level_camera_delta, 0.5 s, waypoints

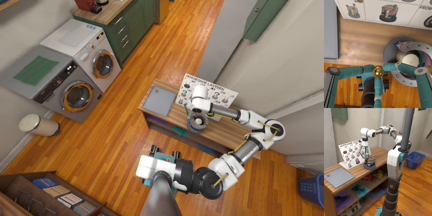R 200 836 334, 0 100 1, 65 1 -76, 20, tips 0 -15 198, 15 8 199, -15 9 199. Base. Camera 1013, 0 91 42, 100 0 0

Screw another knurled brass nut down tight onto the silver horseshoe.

R539514440499474500486t500506498i491495497m509494497 B500500500
